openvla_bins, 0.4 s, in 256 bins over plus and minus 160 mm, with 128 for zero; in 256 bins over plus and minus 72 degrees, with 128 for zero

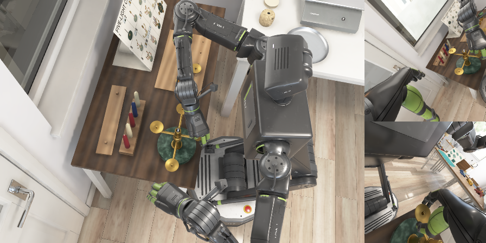R 67 49 1363, -5 41 91, 43 83 -35, 45, tips 16 17 124, 24 77 125, 6 77 125, -10 43 56, -22 42 51. L -28 236 1043, -5 40 91, 76 61 -23, 96, tips 15 12 123, 21 -106 124, 4 -106 125, -13 -107 122, -28 -104 102. Base. Camera 1448, 5 -41 -91

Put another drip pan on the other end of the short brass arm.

129 127 129 128 128 128 81 127 128 128 128 128 128 128 128 128 128 128 128 128 128 128 128 128 128 128 128 128 255 128 128 128 128 128 128 128 128 128 128 128 128 128 128 128 128 128 128
